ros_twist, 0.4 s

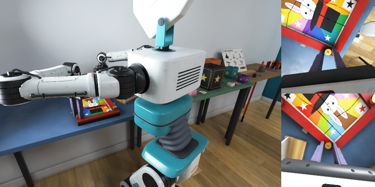R 548 25 862, 0 0 -100, 94 34 0, 33. L 396 283 861, 0 0 -100, -95 -31 0, 33. Base. Camera -342 532 1323, 65 -63 -42, -69 -72 3

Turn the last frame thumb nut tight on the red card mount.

right_twist: {linear: {x: 0.000, y: 0.000, z: 0.000}, angular: {x: 0.00, y: 0.02, z: 1.92}}
right_gripper: {position: 0.012}
left_twist: {linear: {x: 0.000, y: 0.000, z: 0.001}, angular: {x: 0.00, y: 0.00, z: 1.27}}
left_gripper: {position: 0.012}
cmd_vel: {linear: {x: 0.000, y: 0.000}, angular: {z: 0.000}}
